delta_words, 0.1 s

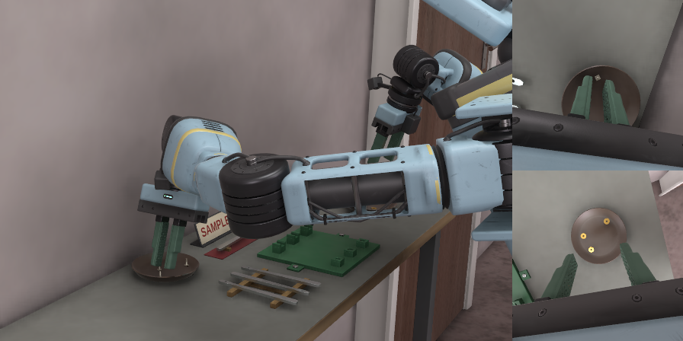R 276 452 1737, -24 95 17, 60 1 80, 60. L -141 535 1335, -16 94 -30, -89 -1 46, 16. Base. Camera 570, 1 27 96, 100 -3 0

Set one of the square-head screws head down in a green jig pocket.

R right 0 L down 12 B500500500
